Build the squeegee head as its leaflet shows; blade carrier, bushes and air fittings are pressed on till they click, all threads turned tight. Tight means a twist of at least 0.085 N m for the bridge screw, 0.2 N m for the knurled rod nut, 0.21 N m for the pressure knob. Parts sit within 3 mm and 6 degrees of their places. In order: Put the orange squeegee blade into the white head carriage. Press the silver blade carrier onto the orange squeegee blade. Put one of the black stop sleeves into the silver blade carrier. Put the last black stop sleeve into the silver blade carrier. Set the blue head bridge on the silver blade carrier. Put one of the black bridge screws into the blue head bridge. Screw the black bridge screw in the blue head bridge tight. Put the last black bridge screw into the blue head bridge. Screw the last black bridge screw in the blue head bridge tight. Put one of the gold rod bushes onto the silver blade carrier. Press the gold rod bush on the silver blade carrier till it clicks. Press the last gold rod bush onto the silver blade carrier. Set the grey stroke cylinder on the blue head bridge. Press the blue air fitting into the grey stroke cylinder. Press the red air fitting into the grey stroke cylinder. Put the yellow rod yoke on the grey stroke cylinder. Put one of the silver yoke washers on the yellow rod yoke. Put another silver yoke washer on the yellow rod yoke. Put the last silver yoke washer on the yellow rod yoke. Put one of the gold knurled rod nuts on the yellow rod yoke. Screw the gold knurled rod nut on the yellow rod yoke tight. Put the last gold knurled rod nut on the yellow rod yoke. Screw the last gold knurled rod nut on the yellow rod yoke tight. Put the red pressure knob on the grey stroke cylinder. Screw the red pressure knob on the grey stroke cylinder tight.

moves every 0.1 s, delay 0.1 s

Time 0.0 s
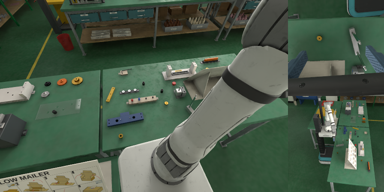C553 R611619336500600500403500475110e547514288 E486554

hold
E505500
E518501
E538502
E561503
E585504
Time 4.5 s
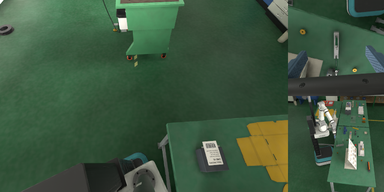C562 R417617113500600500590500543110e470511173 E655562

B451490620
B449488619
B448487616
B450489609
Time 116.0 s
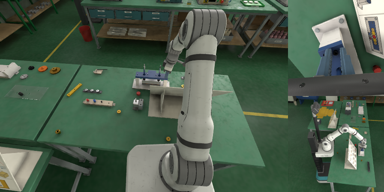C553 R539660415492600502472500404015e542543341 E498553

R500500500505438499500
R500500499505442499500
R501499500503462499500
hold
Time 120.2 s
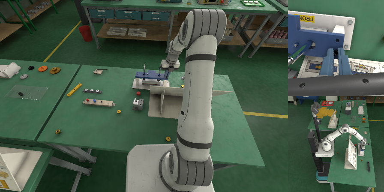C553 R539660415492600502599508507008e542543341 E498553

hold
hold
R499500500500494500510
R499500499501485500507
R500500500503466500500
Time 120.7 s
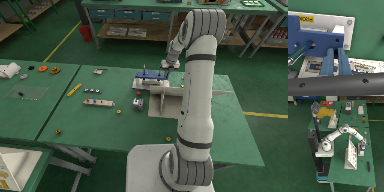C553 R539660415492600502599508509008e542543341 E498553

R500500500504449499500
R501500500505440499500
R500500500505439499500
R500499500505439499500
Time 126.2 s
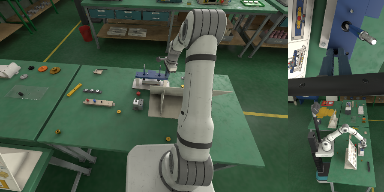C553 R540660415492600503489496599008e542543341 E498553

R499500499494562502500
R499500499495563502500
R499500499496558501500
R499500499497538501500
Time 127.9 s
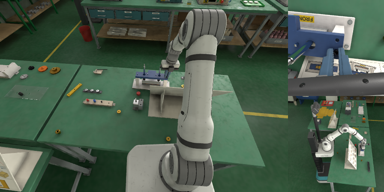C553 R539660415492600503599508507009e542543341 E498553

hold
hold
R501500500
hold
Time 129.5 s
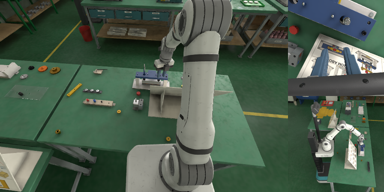C553 R525650402493600500591507540028e535533330 E498553

R448501467500469499500
R446502470500468499500
R444505475500468499500
R441508482500468500500
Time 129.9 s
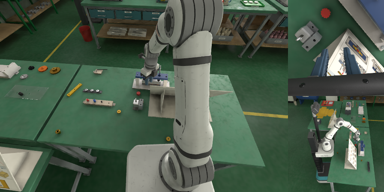C553 R504650388495600498566505575028e525529323 E498553

R439511487500467500500
R437513490501467500500
R436515492501467500500
R436515492501467500500
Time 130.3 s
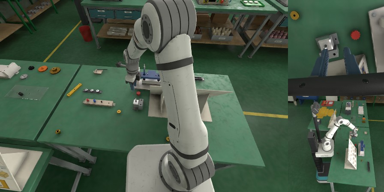C553 R480654382498600497525503597028e512532323 E498553

R436515493501467500500
R436515492501467500500
R437515492501467500500
R437515493501467501500
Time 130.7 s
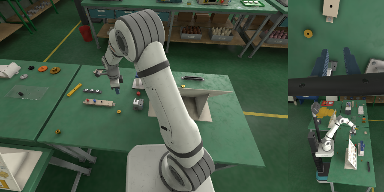C553 R455660378500600498479502598028e497540324 E498553

R442513494501470501500
R450511494501474501500
R464508496501481501500
R478505497501489501500
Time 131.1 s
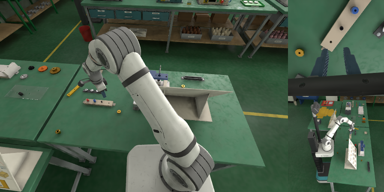C553 R432666375501600499441501581028e484549324 E498553

R490502499500495501500
hold
hold
hold
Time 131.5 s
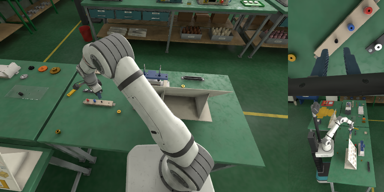C553 R425667374500600500432500574028e480552324 E498553

hold
R500505500
R500511500
R500521500
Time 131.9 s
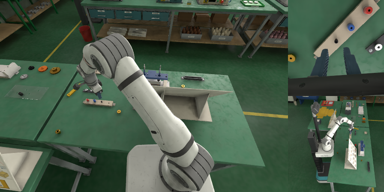C553 R425669374500600500433500574028e480552324 E498553

R500528500
R500531500
R500528500
R500519500
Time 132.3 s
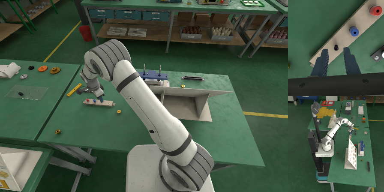C553 R425679374500600500433500574028e477558327 E498553

R500511500
R500504500
hold
hold
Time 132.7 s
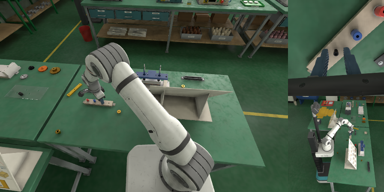C553 R425684374500600500433500574028e476561328 E498553

R500499500500500500472
hold
R500500500
hold
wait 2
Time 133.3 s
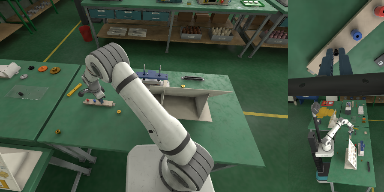C553 R425684374500600500433500574009e476561328 E498553

hold
R500499500
R500497500
R500492500
R501486500
R502480500500498500500
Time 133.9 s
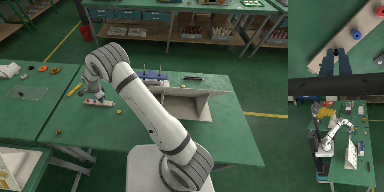C553 R425682374500600500433500574009e476561328 E498553

R503476502500494500500
R507476505500486500500
R513479509500477500500
R519483513500467500500
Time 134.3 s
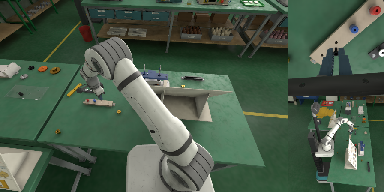C553 R427674375500600500426500568009e479555326 E498553

R522486516500459500500
R525488518500455499500
R526490518500453499500
R526490518500452500500
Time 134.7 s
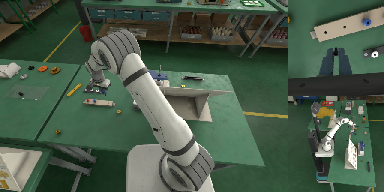C553 R435668381499600500402500521009e485551328 E498553

R525489519500452500500
R525488519500452500500
R526489518500452499500
R526489518501452500500
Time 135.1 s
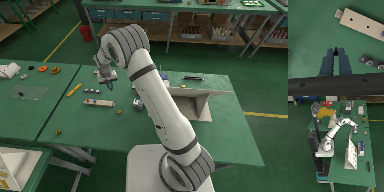C553 R445664389499600500410499457009e492549331 E498553

R526489518501452500500
R526489518500452500500
R526490519500452499500
R525489519500452499500
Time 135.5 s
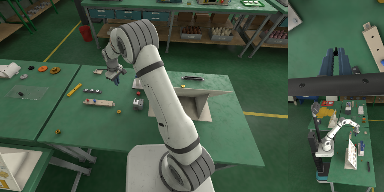C553 R456659396499600500456500410009e498547333 E498553

R526489518500452500500
R526489517500452500500
R526489518500453500500
R525489519501453499500
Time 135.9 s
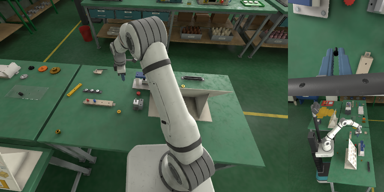C553 R466655404499600500521500402009e504546335 E498553

R526489518501452499500
R526489518500452500500
R526489518500452500500
R525492517500454500500
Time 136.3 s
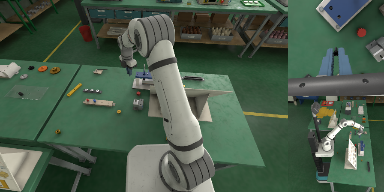C553 R476650411500600500577500436009e509545338 E498553

R523494516500457500500
R519501513500466500500
R513508510500475500500
R507514505500486499500
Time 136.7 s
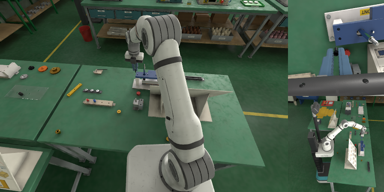C553 R485648418499600500599501488009e514547340 E498553

R503515502500493500500
R501511500501498500500
R501506499
R500502499
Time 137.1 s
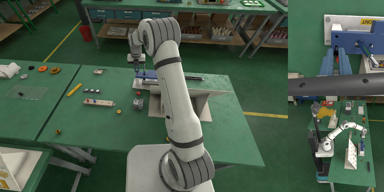C553 R487654420500600500600500502009e514549343 E498553

hold
hold
hold
R500500500499500500500
R500502499
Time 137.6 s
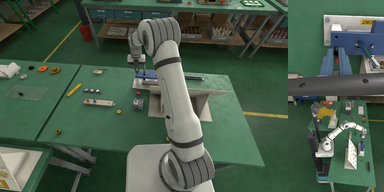C553 R487654419500600501600500502009e514549343 E498553

R500505499
R499506499500499500500
R499505500
R500503500
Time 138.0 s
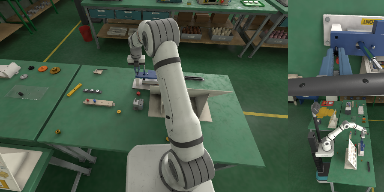C553 R487656419500600500600500502009e514550343 E498553

hold
hold
R500500500
hold
